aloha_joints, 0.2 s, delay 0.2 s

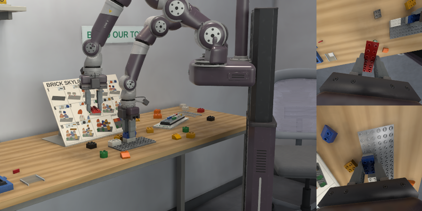R joints -35 60 34 64 0 23 -18, 411 60 821, 0 -1 -100, -81 59 0, 31. L joints 13 53 -6 103 0 29 109, 482 289 981, 0 0 -100, -85 -52 0, 31. Torso joints 823. Base. Camera -12 1624 1261, 18 -96 -19, -98 -18 -1
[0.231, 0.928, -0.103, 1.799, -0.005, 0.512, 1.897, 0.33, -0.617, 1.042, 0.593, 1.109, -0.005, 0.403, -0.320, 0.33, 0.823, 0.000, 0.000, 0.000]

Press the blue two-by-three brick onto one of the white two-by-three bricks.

[0.231, 0.924, -0.102, 1.803, -0.005, 0.510, 1.896, 0.00, -0.618, 1.040, 0.596, 1.112, -0.007, 0.400, -0.318, 0.50, 0.823, 0.000, 0.000, 0.000]
